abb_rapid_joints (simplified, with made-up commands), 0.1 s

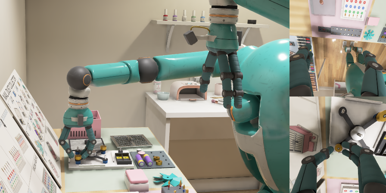R joints 99 33 -63 53 78 -91 -145, 640 -108 46, 1 -1 -100, -100 -9 -1, 20, tips 0 -19 145, 12 18 147, -12 19 147. L joints 115 94 -56 114 -60 111 -35, 383 302 318, 0 0 -100, 0 -100 0, 126, tips 0 75 145, 12 -74 147, -12 -74 147. Torso joints 421. Base. Camera 746 1070 481, -25 -95 -21, -97 25 4
T_ROB_R: MoveAbsJ [98.7,32.6,-62.8,53.2,77.6,-91.2,-144.7], v10, fine, tool0;
T_ROB_R: g_MoveTo 20.1;
T_ROB_R: Set_thumb [0.0,-18.9,145.4];
T_ROB_R: Set_index [11.5,18.2,146.7];
T_ROB_R: Set_middle [-11.5,18.5,147.0];
T_ROB_L: MoveAbsJ [114.7,93.5,-56.2,114.0,-60.4,110.6,-35.1], v10, fine, tool0;
T_ROB_L: g_MoveTo 126.1;
T_ROB_L: Set_thumb [0.0,75.1,145.4];
T_ROB_L: Set_index [11.5,-74.0,146.6];
T_ROB_L: Set_middle [-11.5,-74.0,146.5];
Set_torso [420.6];
Set_base [0.0,0.0,0.0];

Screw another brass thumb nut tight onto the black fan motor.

T_ROB_R: MoveAbsJ [98.6,32.3,-63.0,52.4,77.9,-90.9,-154.8], v40, fine, tool0;
T_ROB_R: g_MoveTo 20.0;
T_ROB_R: Set_thumb [0.0,-18.9,145.5];
T_ROB_R: Set_index [11.5,17.8,146.6];
T_ROB_R: Set_middle [-11.5,18.4,147.0];
Set_base [0.0,-0.1,0.0];
